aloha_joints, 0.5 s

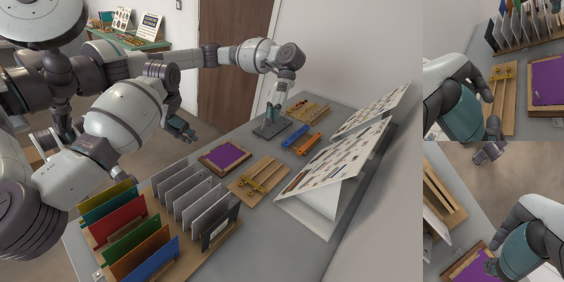R joints 120 9 -72 117 -93 91 92, 534 224 131, 59 39 -71, -77 0 -64, 5, tips 21 40 153, 24 76 155, 9 54 92. L joints 130 75 -81 87 120 -81 -54, 713 488 161, 0 0 -100, -38 93 0, 12, tips 24 -35 133, 26 -81 135, 8 -54 93. Torso joints 272. Base. Camera 948 -196 584, -47 63 -62, 77 64 6
[2.268, 1.304, -1.410, 1.527, 2.099, -1.405, -0.947, 0.10, 0.024, -0.035, 0.133, 0.026, -0.081, 0.135, 0.008, -0.054, 0.093, 2.103, 0.160, -1.257, 2.037, -1.624, 1.582, 1.598, 0.04, 0.021, 0.040, 0.153, 0.024, 0.076, 0.155, 0.009, 0.054, 0.092, 0.272, 0.000, 0.000, 0.000]

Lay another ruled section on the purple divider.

[2.269, 1.303, -1.410, 1.526, 2.099, -1.406, -0.946, 0.10, 0.024, -0.035, 0.133, 0.026, -0.081, 0.135, 0.008, -0.055, 0.092, 2.001, 0.328, -1.104, 2.002, -1.338, 1.554, 1.576, 0.04, 0.021, 0.040, 0.153, 0.024, 0.076, 0.154, 0.009, 0.054, 0.093, 0.272, 0.000, 0.000, 0.000]
